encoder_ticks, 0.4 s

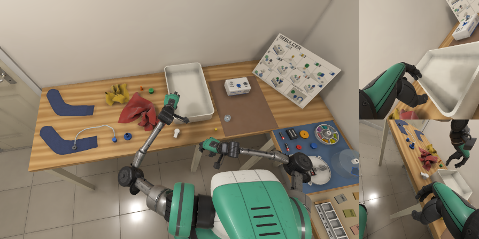R joints 81 25 -75 123 59 -74 36, 365 100 943, 0 1 -100, 51 86 1, 32, tips 15 23 124, 23 71 126, 6 70 125, -10 40 66, -21 39 60. L joints 42 56 -18 111 40 -61 20, 614 310 1012, 42 8 -90, -90 17 -41, 48, tips 15 -15 124, 23 -78 125, 7 -78 125, -10 -40 66, -21 -39 60. Torso joints 220. Base. Camera -19 212 1997, 47 5 -88, 13 -99 1
2966,2334,1196,3446,2716,1211,2454,32,15,23,124,23,71,126,6,70,125,-10,40,66,-21,39,60,2526,2689,1838,3312,2506,1351,2274,48,15,-15,124,23,-78,125,7,-78,125,-10,-40,66,-21,-39,60,220,0,0,2048

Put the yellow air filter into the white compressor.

2967,2333,1196,3446,2716,1211,2454,33,15,23,124,23,71,126,6,71,125,-10,40,66,-21,39,60,2525,2690,1838,3312,2506,1351,2274,48,15,-16,124,23,-78,125,7,-78,125,-10,-40,67,-21,-39,60,221,72,-23,2050
